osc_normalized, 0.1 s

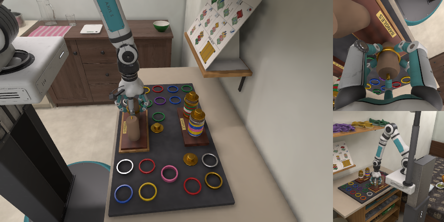R 414 56 919, 0 0 -100, 4 100 0, 56, tips 0 -36 146, 33 -11 146, 21 29 146, -21 29 146, -33 -11 146. Base. Camera 473 -573 1464, 10 73 -67, 99 -11 3

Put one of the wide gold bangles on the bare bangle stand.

[-0.003, 0.001, -0.057, 0.000, 0.000, 0.000, 0.48, 0.000, -0.006, 0.002, 0.014, -0.007, 0.006, 0.009, 0.012, 0.004, -0.004, 0.009, 0.007, -0.013, -0.009, 0.003, 0.000, 0.000, 0.000]
